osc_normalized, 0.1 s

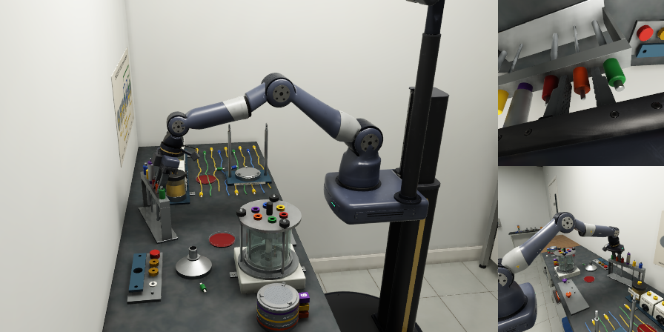R 772 73 1019, 33 10 -94, -30 96 -1, 30. Base. Camera 673 1534 1713, -12 -91 -39, -99 13 0

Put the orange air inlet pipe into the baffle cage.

[0.001, -0.001, -0.003, 0.000, 0.000, 0.000, 0.45, 0.000, 0.000, 0.000]
